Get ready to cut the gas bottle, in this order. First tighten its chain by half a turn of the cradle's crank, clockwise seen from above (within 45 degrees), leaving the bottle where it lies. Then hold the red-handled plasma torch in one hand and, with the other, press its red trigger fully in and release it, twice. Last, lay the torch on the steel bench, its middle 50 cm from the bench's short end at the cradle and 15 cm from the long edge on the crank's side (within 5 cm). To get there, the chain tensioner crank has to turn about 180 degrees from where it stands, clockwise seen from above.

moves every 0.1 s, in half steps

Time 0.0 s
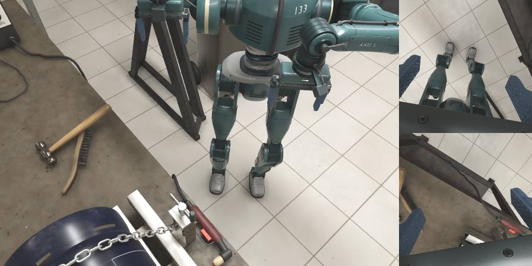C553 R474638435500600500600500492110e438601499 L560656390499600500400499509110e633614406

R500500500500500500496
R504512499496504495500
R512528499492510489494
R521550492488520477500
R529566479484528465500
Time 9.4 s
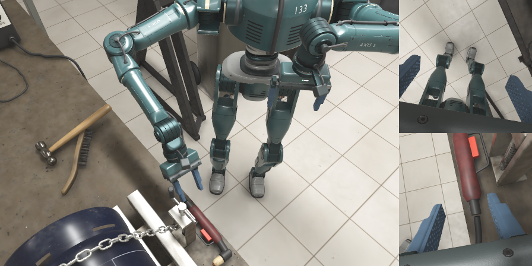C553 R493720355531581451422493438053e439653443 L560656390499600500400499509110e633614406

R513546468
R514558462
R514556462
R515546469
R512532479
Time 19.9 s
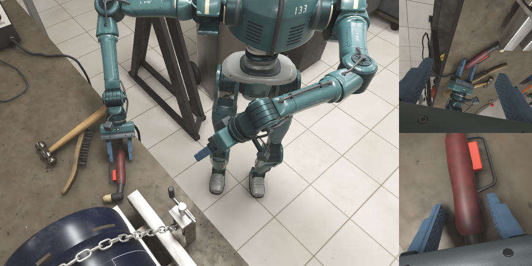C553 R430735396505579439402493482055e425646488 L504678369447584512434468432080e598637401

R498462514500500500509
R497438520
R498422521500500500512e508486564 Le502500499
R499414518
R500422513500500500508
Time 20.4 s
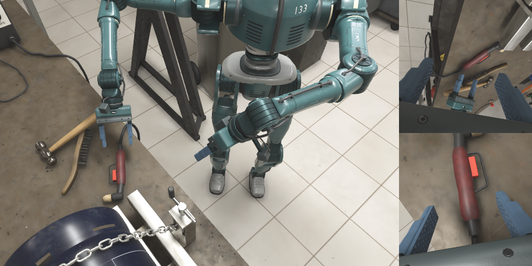C553 R429717401505579439402493483079e426642501 L504678369447584512434468432080e598637401

R499442508
R499462506
hold
hold
R499500498
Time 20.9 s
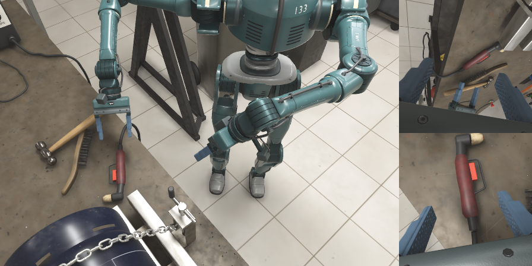C553 R429710402505579439402493483080e427641506 L504678369447584512434468432080e598637401

hold
R500500500
hold
hold
hold
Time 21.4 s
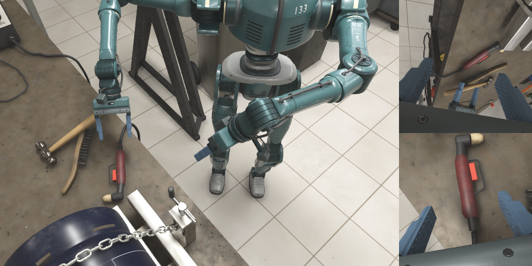C553 R429710402505579439402493483080e427641506 L504678369447584512434468432080e598637401

hold
hold
hold
hold
hold
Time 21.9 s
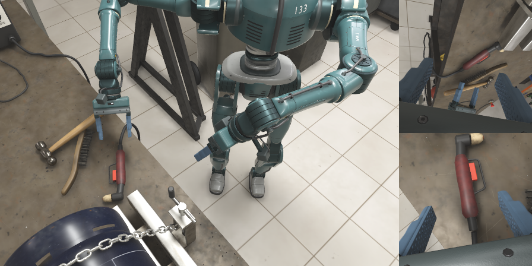C553 R429710402505579439402493483080e427641506 L504678369447584512434468432080e598637401

hold
hold
hold
hold
hold
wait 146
done
